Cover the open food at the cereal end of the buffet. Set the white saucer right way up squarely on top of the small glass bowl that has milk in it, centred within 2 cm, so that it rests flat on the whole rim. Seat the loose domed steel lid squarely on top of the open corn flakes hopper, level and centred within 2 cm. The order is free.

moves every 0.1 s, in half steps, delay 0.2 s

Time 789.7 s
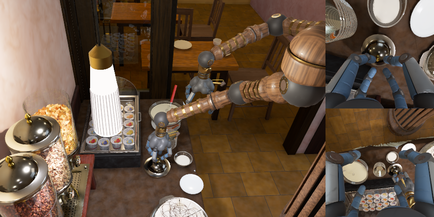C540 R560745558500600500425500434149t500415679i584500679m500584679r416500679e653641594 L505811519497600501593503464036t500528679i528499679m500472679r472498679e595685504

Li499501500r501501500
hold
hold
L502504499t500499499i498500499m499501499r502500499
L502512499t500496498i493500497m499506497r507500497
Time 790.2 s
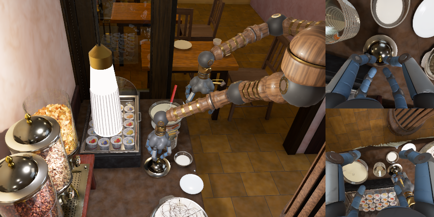C540 R560745558500600500425500434149t500415679i584500679m500584679r416500679e653641594 L505811521497600501593503464034t500527679i527500679m501473678r473500679e595685504

L499522498t500499500i498500499m500501500r502500499
L499530498t500497499i494500498m500505498r506500498
L500532500t500494497i491500496m500509496r509500496
L499526498t500492496i489500494m500512494r511500494
L501520497t500503502i506500503m500495503r494500503e475506490
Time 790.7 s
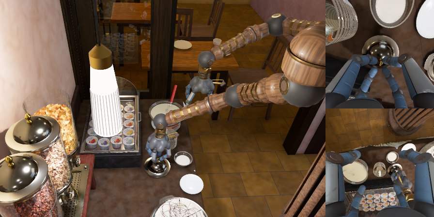C540 R560745558500600500425500434149t500415679i584500679m500584679r416500679e653641594 L505817521497600501593503464027t500524677i522500677m500477677r478500677e592687502

L504514498i510500505m500491505r489500505
L504510498t500508504i512500506r488501506
Lt500503501i505500502r495500502
Li501500500r499500500
L502496499t500497500i496500499m500502500r504500499
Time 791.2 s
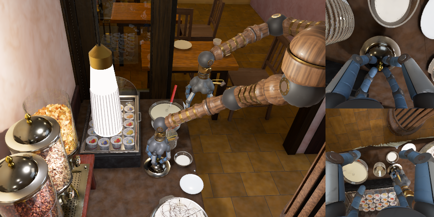C540 R560745558500600500425500434149t500415679i584500679m500584679r416500679e653641594 L504822521497600501593503464032t500526679i526500679m500475678r473500679e589689499

Lt500495500i494500499m500504500r506500499
Li495500500r505500500
Lt500495500i495500500m500505500r505500500
Lt500495500i496500500m500505500r505500500
Lt500495500i495500500m500505500r505500500
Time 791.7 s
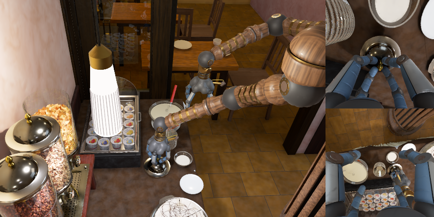C540 R560745558500600500425500434149t500415679i584500679m500584679r416500679e653641594 L504822521497600501593504464024t500522679i522500679m500478679r478500679e589689499

Lt500495500i495500500m500505500r505500500
Lt500495500i495500500m500505500r505500500
Lt500495500i495500500m500505500r505500500
Lt500499500i495500500m500506500r506500500
Lt500499499i499500499m500502499r502500499
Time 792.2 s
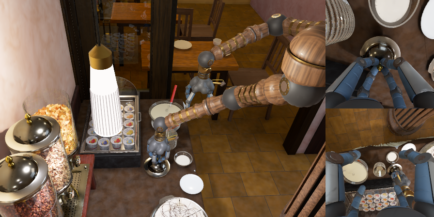C540 R560745558500600500425500434149t500415679i584500679m500584679r416500679e653641594 L504822521497600501593504464011t500515679i515500679m500484679r484500679e589689500

Lt500495497i494500496m500507496r507500496
Lt500490495i488500493m500512492r512500492
Lt500488494i485500491m500516490r516500490
Lm500515491
Lt500490494
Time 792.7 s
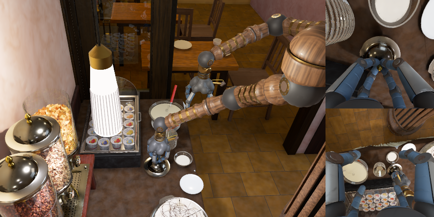C540 R560745558500600500425500434149t500415679i584500679m500584679r416500679e653641594 L504822521497600501593503464007t500513679i513500679m500486679r486500679e589689499

hold
hold
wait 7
L501486497
L501474497
L502460499
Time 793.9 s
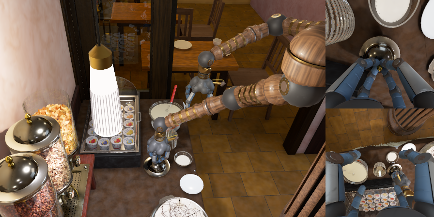C540 R560745558500600500425500434149t500415679i584500679m500584679r416500679e653641594 L504822521497600501593504464006t500512678i513500678m500486679r487500679e589689499

L503448496
L504454498
L502470499
L501486497
hold
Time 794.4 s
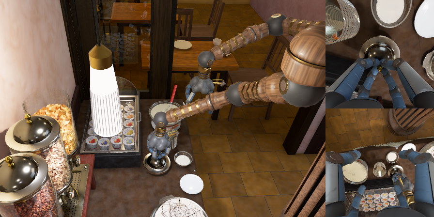C540 R560745558500600500425500434149t500415679i584500679m500584679r416500679e653641594 L505812521496600501593504464006t500512678i513500678m500487679r487500679e594685504

hold
hold
L502484495e492490506
L503470492e499484512
L502448490e509480518
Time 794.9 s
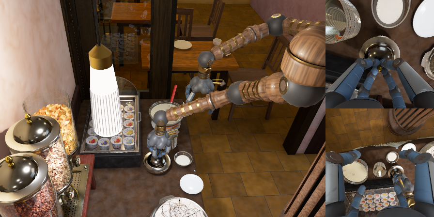C540 R560745558500600500425500434149t500415679i584500679m500584679r416500679e653641594 L504811521497600501593504464006t500512678i513500678m500487679r487500679e595685504

L502426486500502500500e519474524
L502406481e521464529
L499396480500502500500e521458529
L496392479e512458528
L494390479499504498500e506458526
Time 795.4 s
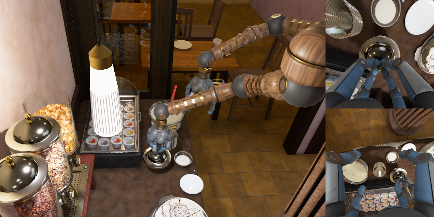C540 R560745558500600500425500434149t500415679i584500679m500584679r416500679e653641594 L505795518496600502593504463006t500512678i513500678m500487679r487500679e601677510

L491390478e501458524
L491392478497504499500e498458523
L489392479497506499500e495460521
L489390479499506498500e487458520
L487390478499506498500e483456520
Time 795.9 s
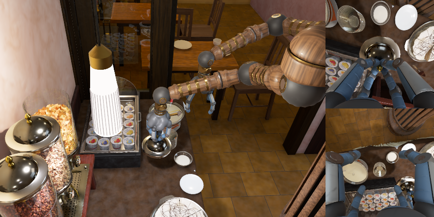C540 R560745558500600500425500434149t500415679i584500679m500584679r416500679e653641594 L503765513496600502592504460006t500512678i513500678m500487679r487500679e606665518

L484392477500508500500e480456519
L481394476500508500500t500491495r514501492e477458516
L481394476497506499500e471458514
L480394474497506499500e469456513
L479394475500508500500e463454512
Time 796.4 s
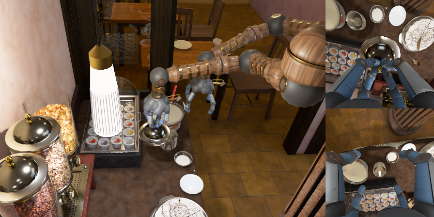C540 R560745558500600500425500434149t500415679i584500679m500584679r416500679e653641594 L499735507496600502589504454006t500513678i513500678m500487679r487500679e604653523

L476394474500508500500e458454510
L473396473499508498500e455452509
L471398474499510498500e452452506
R501500497 L469398473500510500500e450454503
R498508492 L467398470500508500500e446452500
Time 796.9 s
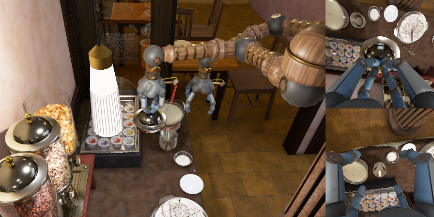C540 R560745558500600500425500434149t500415679i584500679m500584679r416500679e653641594 L492706500497600502585504447006t500513679i513500678m500487679r487500679e595640526

R496518484503498501500 L464400469500508500500e443448497
R495534469 L460404469500508500500e439444495
R495550453 L457404468499508498500e437444491
R493564441 L453406465500508500500e432448485
R492570430e464546460 L448410463500508500500e431450479
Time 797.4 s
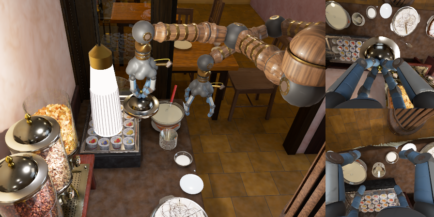C540 R559749555500600500425500433149t500415679i584500679m500584679r416500679e650644592 L482679493497600503580504440006t500513679i513500678m500487679r487500679e581626526

R495572424e463546454 L445414462500508500500e429442475
R495570422e465548453 L443416462500508500500i487501493e436408471
R498570420e466552450 L439422459500508500500e442386464
R498568420e468548449 L435424459499508503500e436408456
R498566420e468546445 L429432457499506503500e426448450
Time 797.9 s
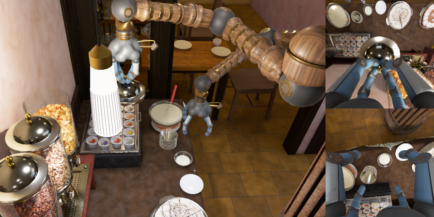C540 R556769536500600501425501433149t500415679i584500679m500584679r416500679e641657581 L467655483498600502575503434006t500513679i513500678m500487679r487500679e563606521

R498566420e469546442 L424442455501506502500e418468443
R498566420e470546439 L417450454501506502500e414474436
R501566421e472546436 L414458454501506502500e415480429
R502568423e475546432 L413468452501504502500e414486422
R502572428e478546428 L415478451501504502500e415492415
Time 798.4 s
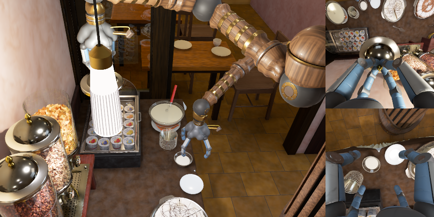C540 R555789514501600501425501433149t500415679i584500679m500584679r416500679e631670566 L445638471498600502570503429006t500513679i513500678m500487679r487500679e542589506

R503578434e480546425 L412488450502504504500e416498408
R503582443e485546420 L412496450502504504500e418504398
R502584459e489544420 L416504453e420508390
R503584474e495542422 L420510457e428510384
R503572487499498503500e497534432 L435510463
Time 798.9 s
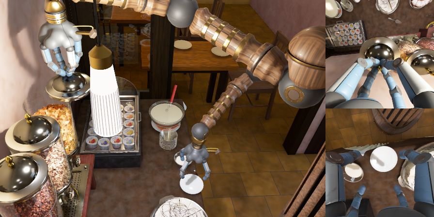C540 R554810495501600501425501433149t500415679i584500679m500584679r416500679e625682545 L419633457499600502567502426006t500513679i513500678m500487679r487500679e519586481

R504556496 L453510472
R504536500 L472506485
R505520502 L488504495
L500500500
hold
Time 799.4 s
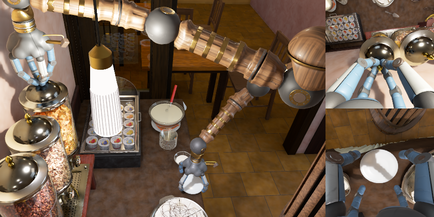C540 R554829491500600500426501433149t500415679i584500679m500584679r416500679e625691529 L401636447499600502567502426006t500513679i513500678m500487679r487500679e505588455

L509498500501502502500
hold
hold
hold
hold
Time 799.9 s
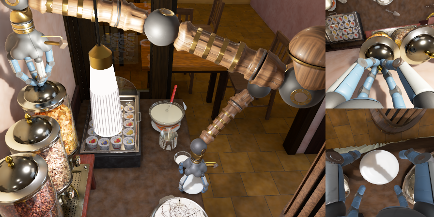C540 R554830491500600500426500433149t500415679i584500679m500584679r416500679e625691528 L400636447498600503566503425006t500513679i513500678m500487679r487500679e504588454

L512496501
L516496501
R505496502 L515496499
hold
L509496500
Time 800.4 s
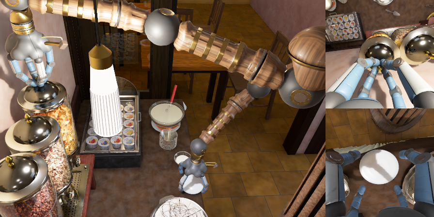C540 R554830491500600500426500433149t500415679i584500679m500584679r416500679e625691528 L400637447498600503566504425006t500513679i513500678m500487679r487500679e505588455

hold
hold
L511500499
L514508502
L515512504
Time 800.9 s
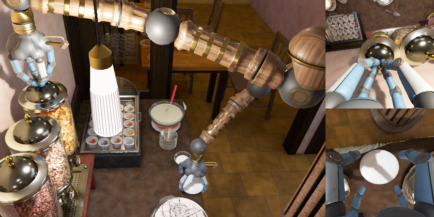C540 R554830491500600500426500433149t500415679i584500679m500584679r416500679e625691529 L401637447498600503566504425006t500513679i513500678m500487679r487500679e505588456

L512512501
L509510500
L508510498
L507508496
L505508497m499514492r513501492
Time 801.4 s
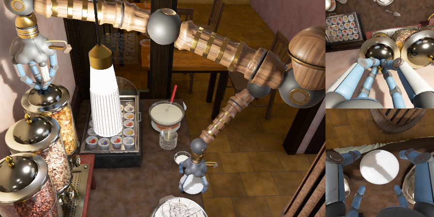C540 R555830491500600500426500433149t500415679i584500679m500584679r416500679e625691529 L402640448498600503566504425006t500513679i513500678m500487679r487500679e506591460

L506506499t500496498i494501497m500507497r507501497
Lt500501500i501500500m501500500r500500501
Lm500499500r499500500
Lt500502500i501500500m500499500r498500500
Li502500499m500498499r498500499
